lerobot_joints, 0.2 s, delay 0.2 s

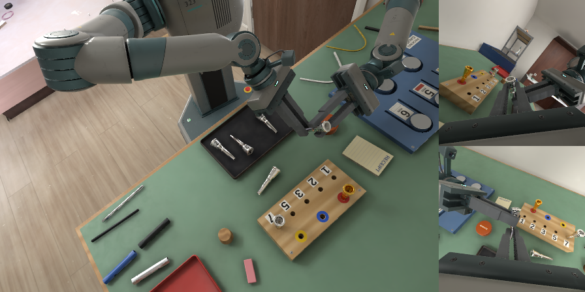R joints 120 25 -111 114 -105 52 -114, 654 3 115, 54 32 -78, 52 -85 2, 10. L joints 81 46 -84 100 -16 21 -37, 682 21 140, 25 -97 -6, -68 -22 69, 20. Torso joints 545. Camera 944 -270 735, -50 9 -86, 45 88 -17
{"right_j1.pos": 120.4, "right_j2.pos": 25.4, "right_j3.pos": -111.3, "right_j4.pos": 113.6, "right_j5.pos": -104.5, "right_j6.pos": 52.0, "right_j7.pos": -114.3, "right_grip.pos": 8, "left_j1.pos": 80.7, "left_j2.pos": 45.7, "left_j3.pos": -84.4, "left_j4.pos": 100.3, "left_j5.pos": -16.0, "left_j6.pos": 21.3, "left_j7.pos": -37.4, "left_grip.pos": 16, "t1.pos": 545.1}

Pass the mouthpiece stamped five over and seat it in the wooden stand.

{"right_j1.pos": 120.6, "right_j2.pos": 25.3, "right_j3.pos": -111.3, "right_j4.pos": 113.6, "right_j5.pos": -104.3, "right_j6.pos": 52.1, "right_j7.pos": -114.3, "right_grip.pos": 19, "left_j1.pos": 80.8, "left_j2.pos": 45.7, "left_j3.pos": -84.4, "left_j4.pos": 100.2, "left_j5.pos": -16.0, "left_j6.pos": 21.3, "left_j7.pos": -37.3, "left_grip.pos": 0, "t1.pos": 545.1}
